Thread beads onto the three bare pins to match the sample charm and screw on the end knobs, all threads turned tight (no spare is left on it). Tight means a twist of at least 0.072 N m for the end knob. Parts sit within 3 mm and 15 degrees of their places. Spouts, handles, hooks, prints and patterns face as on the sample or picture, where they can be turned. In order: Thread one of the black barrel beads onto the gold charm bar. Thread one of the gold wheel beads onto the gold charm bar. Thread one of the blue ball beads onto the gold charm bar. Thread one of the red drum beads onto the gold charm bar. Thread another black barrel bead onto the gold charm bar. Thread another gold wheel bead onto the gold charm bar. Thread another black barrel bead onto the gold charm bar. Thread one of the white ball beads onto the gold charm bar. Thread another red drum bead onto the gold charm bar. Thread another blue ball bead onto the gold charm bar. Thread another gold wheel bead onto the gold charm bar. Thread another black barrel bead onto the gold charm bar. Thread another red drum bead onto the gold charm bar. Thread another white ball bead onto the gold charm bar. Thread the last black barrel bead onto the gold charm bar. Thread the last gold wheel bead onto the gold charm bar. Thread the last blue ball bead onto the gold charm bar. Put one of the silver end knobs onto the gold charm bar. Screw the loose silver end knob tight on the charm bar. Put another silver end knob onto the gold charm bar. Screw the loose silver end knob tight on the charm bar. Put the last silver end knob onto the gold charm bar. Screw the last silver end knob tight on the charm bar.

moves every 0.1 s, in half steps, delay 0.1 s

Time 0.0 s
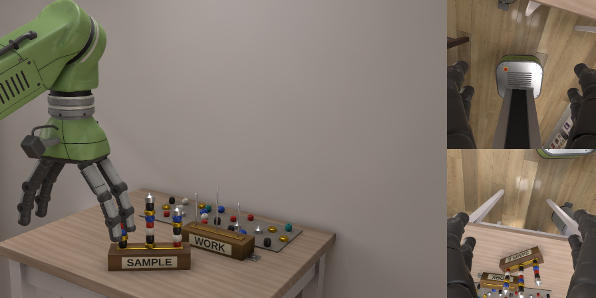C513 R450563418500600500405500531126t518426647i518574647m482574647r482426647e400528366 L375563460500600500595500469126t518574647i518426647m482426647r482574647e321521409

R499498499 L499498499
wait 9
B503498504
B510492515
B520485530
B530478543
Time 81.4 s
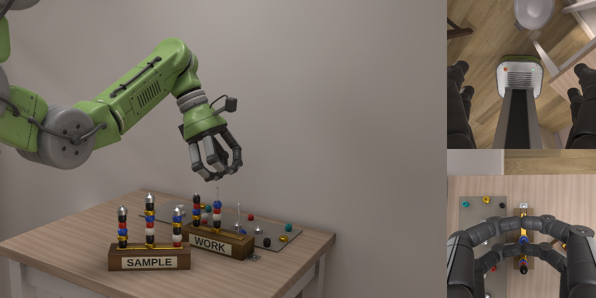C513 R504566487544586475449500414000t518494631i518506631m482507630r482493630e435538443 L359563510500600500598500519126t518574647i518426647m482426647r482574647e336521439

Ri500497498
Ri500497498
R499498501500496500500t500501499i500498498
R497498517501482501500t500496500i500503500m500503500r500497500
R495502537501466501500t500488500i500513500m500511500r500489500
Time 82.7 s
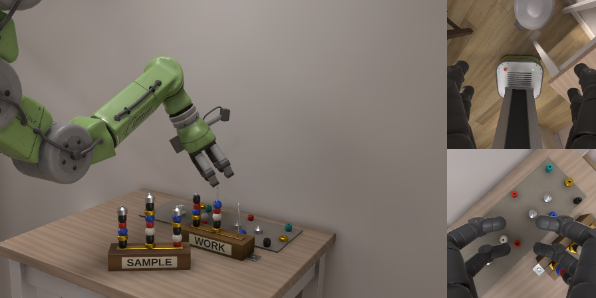C513 R499577519546587517537499407032t518476631i518523631m482522630r482478630e434545444 L359563510500600500598500519126t518574647i518426647m482426647r482574647e336521439

R480540578501430501500t500501500
R480542575501430501500
R481540568501434501500
R484538560503442500500
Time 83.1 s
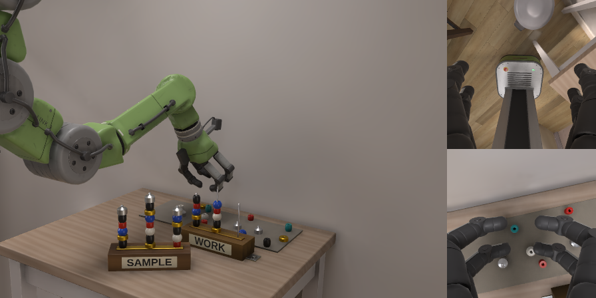C513 R495586537530588537579499439029t518477631i518523630m482522630r482478630e437546449 L359563510500600500598500519126t518574647i518426647m482426647r482574647e336521439

R485534544503456500500
R490526527501470501500
R494514511501486501500
R497502500503496500500
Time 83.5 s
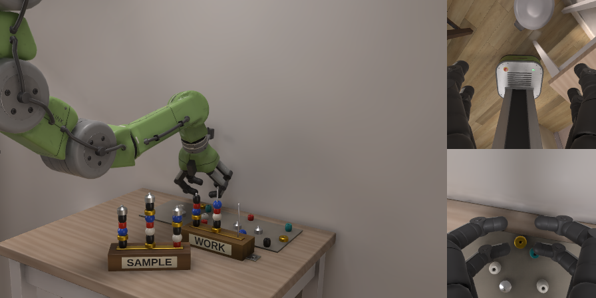C513 R492594548515588545595500469029t518478631i518523630m482522630r482478630e441545454 L359563510500600500598500519126t518574647i518426647m482426647r482574647e336521439

hold
hold
R499512499500498500500
R499524499500496500500
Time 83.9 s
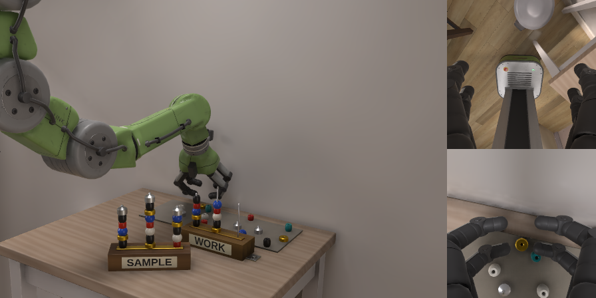C513 R491595549514587547596500470029t518478631i518523630m482522630r482478630e441545454 L359563510500600500598500519126t518574647i518426647m482426647r482574647e336521439

R499526499
R497520497t500503500i500497500m500498500r500502500
R497514497t500505500i500495500m500496500r500505500
R497508497i500495500m500496500
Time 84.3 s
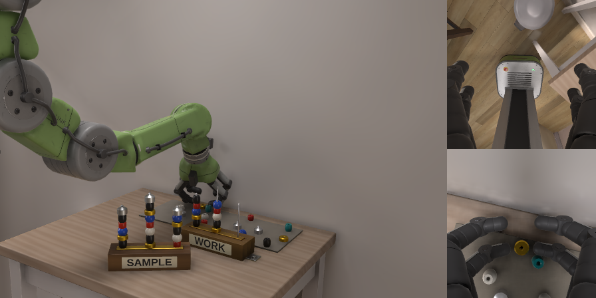C513 R491600549513587547596500472028t518478631i518522630m482522630r482478630e441546454 L359563510500600500598500519126t518574647i518426647m482426647r482574647e336521439

Rt500503500i500495500m500496500r500504500
Rt500502500i500495500m500496501r500504501
R500500497t500502500i500495500m500496501r500504501
Rt500503500i500495500m500496500r500504500
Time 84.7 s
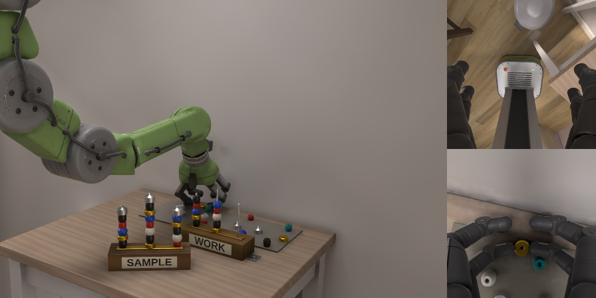C513 R491601549513587547596500472017t518483631i518516631m482517630r482483630e441547454 L359563510500600500598500519126t518574647i518426647m482426647r482574647e336521439

Rt500504500i500495500m500501500r500499500
R499502499t500504500i500495500m500501500r500499500
Rt500504500i500495500
Rt500504500i500495500
